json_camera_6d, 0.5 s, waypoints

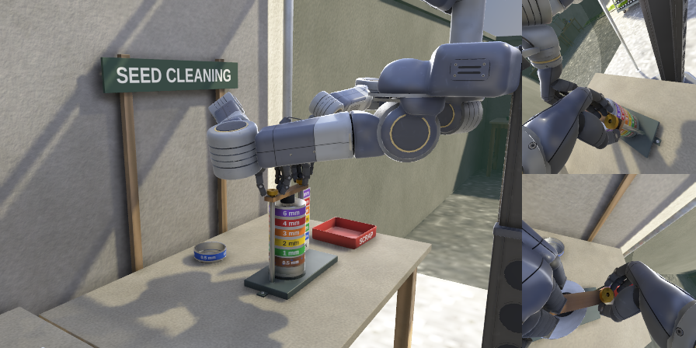R 114 15 1270, 0 98 21, -33 -20 92, 34, tips 15 22 125, 21 72 126, 4 72 126, -12 73 121, -28 75 109. L 31 41 1149, 1 98 21, -95 8 -31, 36, tips 15 -21 125, 21 -72 125, 4 -73 125, -12 -73 121, -28 -75 110. Base. Camera 561, 0 -98 -21
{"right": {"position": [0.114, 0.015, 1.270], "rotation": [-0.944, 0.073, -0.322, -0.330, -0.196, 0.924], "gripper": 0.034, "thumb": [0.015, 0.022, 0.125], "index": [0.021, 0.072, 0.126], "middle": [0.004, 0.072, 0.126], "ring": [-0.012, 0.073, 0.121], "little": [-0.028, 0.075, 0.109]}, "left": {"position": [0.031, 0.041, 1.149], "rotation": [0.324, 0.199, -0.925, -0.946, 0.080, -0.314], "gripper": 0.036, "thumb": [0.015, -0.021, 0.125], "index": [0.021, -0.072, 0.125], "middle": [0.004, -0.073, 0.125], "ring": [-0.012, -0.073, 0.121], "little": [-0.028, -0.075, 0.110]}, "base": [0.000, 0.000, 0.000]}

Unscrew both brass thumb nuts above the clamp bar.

{"right": {"position": [0.115, 0.014, 1.270], "rotation": [-0.995, -0.014, 0.096, 0.097, -0.210, 0.973], "gripper": 0.009, "thumb": [0.015, 0.027, 0.125], "index": [0.021, 0.062, 0.125], "middle": [0.004, 0.060, 0.125], "ring": [-0.012, 0.063, 0.121], "little": [-0.028, 0.065, 0.109]}, "left": {"position": [0.030, 0.041, 1.148], "rotation": [-0.098, 0.213, -0.972, -0.995, -0.017, 0.097], "gripper": 0.024, "thumb": [0.015, -0.024, 0.125], "index": [0.021, -0.062, 0.125], "middle": [0.004, -0.063, 0.125], "ring": [-0.012, -0.065, 0.121], "little": [-0.028, -0.065, 0.110]}, "base": [0.000, 0.000, 0.000]}
